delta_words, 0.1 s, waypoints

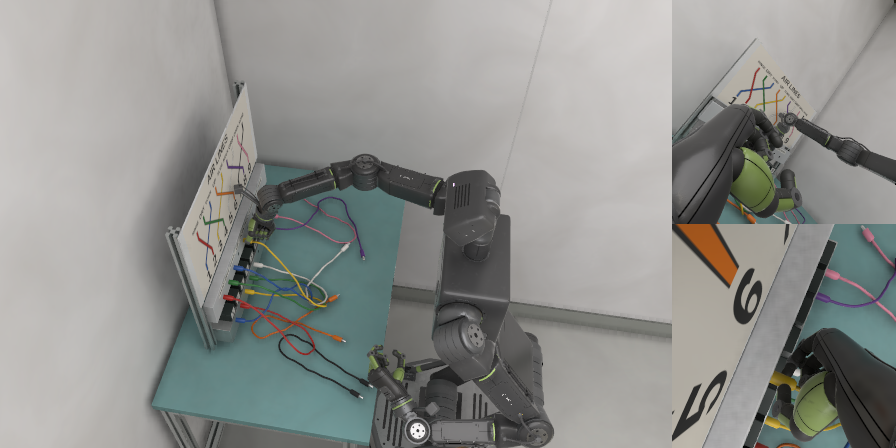R -304 1578 1239, -47 74 -49, 13 60 79, 1, tips 16 36 106, 18 59 109, 6 45 62, -10 43 56, -22 42 50. L 113 1497 825, 10 -9 99, 87 49 -4, 17, tips 17 -25 106, 17 -69 108, 6 -44 75, -10 -40 66, -21 -39 59. Base. Camera 1746, -1 77 64, 100 2 0

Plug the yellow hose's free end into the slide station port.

R left 10 up 8 tipnear 12 tipleft 2 close 1t505524482i507473479m500499501r500500500l501500500 L left 2 tipaway 0 open 1t500500500i500500500m500500500l500500499 B500500500
